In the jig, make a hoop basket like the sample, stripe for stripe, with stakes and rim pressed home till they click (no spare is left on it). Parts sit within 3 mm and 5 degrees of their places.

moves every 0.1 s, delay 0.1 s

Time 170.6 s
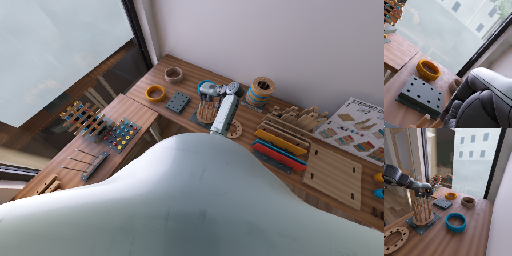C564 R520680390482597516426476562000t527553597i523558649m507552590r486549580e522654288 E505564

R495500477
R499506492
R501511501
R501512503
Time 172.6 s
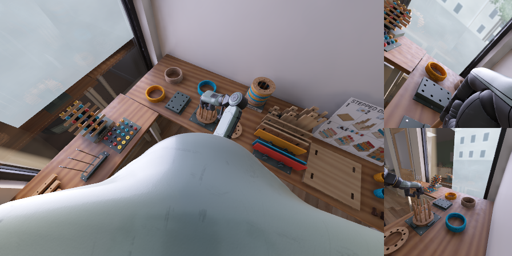C564 R522681376481597516426475562000t527553597i523557649m507552590r486549580e521658279 E505564

R501516500
R501518500
Ri500502501
hold
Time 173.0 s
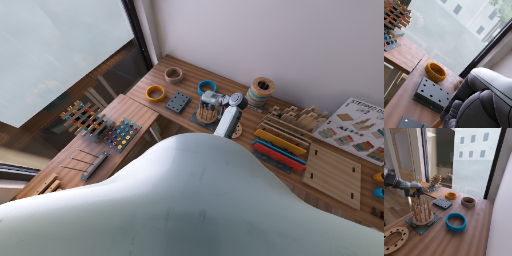C564 R522681377481597518426474562000t527553597i523559649m507552590r486549580e521658280 E505564

Ri500499500
Ri500499500
R499515502
R499505502
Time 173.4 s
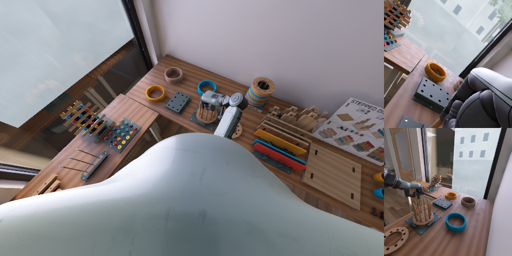C564 R522681376481597517426474562000t527553597i523558649m507552590r486549580e521658280 E505564

R503495500
R515493493
R524495486
R517502489
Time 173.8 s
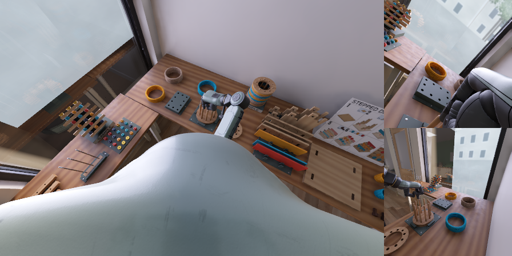C564 R526679372482597516426476563000t527553597i523557649m507552590r486549580e523658277 E505564

R506508496
R500511501
R499511502i500501500
R500514500
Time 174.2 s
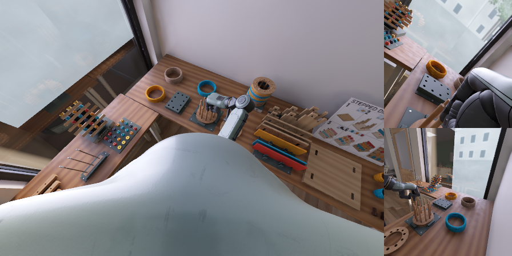C564 R529681372481597516426475562000t527553597i523557649m507552590r486549580e523658278 E505564

R500516500
R500517500i499503501
hold
hold
